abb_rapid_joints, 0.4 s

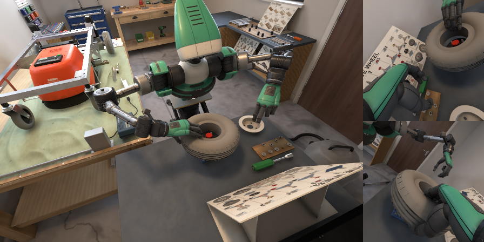R joints 119 75 -97 104 148 -68 -68, 473 -190 130, 1 37 -93, 1 93 37, 79, tips 15 2 124, 21 101 126, 4 91 126, -12 95 122, -28 94 108. L joints 127 55 -89 106 105 -67 5, 527 113 184, 1 -1 -100, -65 76 -1, 44, tips 16 -17 124, 23 -76 125, 6 -76 125, -10 -40 66, -22 -39 59. Torso joints 147. Base. Camera 939 -349 690, -70 20 -69, 34 94 -7
T_ROB_R: MoveAbsJ [119.0,74.7,-96.7,104.2,148.3,-67.7,-68.4], vmax, fine, tool0;
T_ROB_R: g_MoveTo 78.6;
T_ROB_R: Set_thumb [15.5,2.4,124.2];
T_ROB_R: Set_index [21.0,100.9,125.7];
T_ROB_R: Set_middle [3.9,91.2,126.0];
T_ROB_R: Set_ring [-11.9,94.6,121.9];
T_ROB_R: Set_little [-27.8,93.5,107.7];
T_ROB_L: MoveAbsJ [127.1,54.8,-88.9,106.4,105.3,-67.1,4.6], vmax, fine, tool0;
T_ROB_L: g_MoveTo 44.2;
T_ROB_L: Set_thumb [15.7,-16.8,124.5];
T_ROB_L: Set_index [23.4,-76.1,125.1];
T_ROB_L: Set_middle [6.2,-76.0,124.7];
T_ROB_L: Set_ring [-9.7,-39.8,66.0];
T_ROB_L: Set_little [-21.5,-38.7,59.4];
Set_torso [147.3];
Set_base [0.0,0.0,0.0];

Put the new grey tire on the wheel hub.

T_ROB_R: MoveAbsJ [116.7,75.0,-96.6,103.1,153.0,-67.8,-70.2], vmax, fine, tool0;
T_ROB_R: g_MoveTo 63.4;
T_ROB_R: Set_thumb [16.9,44.1,117.6];
T_ROB_R: Set_index [22.0,91.9,127.7];
T_ROB_R: Set_middle [4.6,82.6,124.1];
T_ROB_R: Set_ring [-12.2,89.5,122.4];
T_ROB_R: Set_little [-28.3,94.9,107.0];
T_ROB_L: MoveAbsJ [127.1,54.9,-88.9,106.6,105.2,-67.1,4.7], vmax, fine, tool0;
T_ROB_L: g_MoveTo 44.4;
T_ROB_L: Set_thumb [15.4,-16.4,124.9];
T_ROB_L: Set_index [23.7,-75.9,125.4];
T_ROB_L: Set_middle [6.2,-76.3,124.6];
T_ROB_L: Set_ring [-9.7,-40.0,65.6];
T_ROB_L: Set_little [-21.3,-38.7,59.4];
Set_base [-0.1,0.0,0.0];
